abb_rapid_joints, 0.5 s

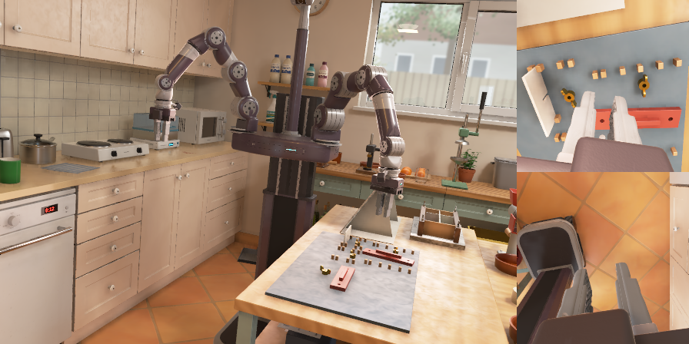R joints 44 23 5 115 0 37 -44, 322 -434 261, 0 0 -100, 0 -100 0, 27. L joints 44 33 36 82 -1 29 117, 356 475 129, -1 1 -100, 35 94 0, 18. Torso joints 870. Base. Camera 1880 579 486, -92 -34 -18, -36 93 10
T_ROB_R: MoveAbsJ [43.5,23.2,5.4,115.0,0.4,36.5,-43.6], vmax, fine, tool0;
T_ROB_R: g_MoveTo 26.8;
T_ROB_L: MoveAbsJ [43.8,32.8,36.0,81.7,-1.3,29.5,116.9], vmax, fine, tool0;
T_ROB_L: g_MoveTo 17.8;
Set_torso [870.2];
Set_base [0.0,0.0,0.0];

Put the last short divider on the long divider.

T_ROB_R: MoveAbsJ [43.4,23.2,5.4,114.9,0.5,36.6,-43.6], vmax, fine, tool0;
T_ROB_L: MoveAbsJ [32.1,27.5,43.3,91.3,0.5,17.8,146.4], vmax, fine, tool0;
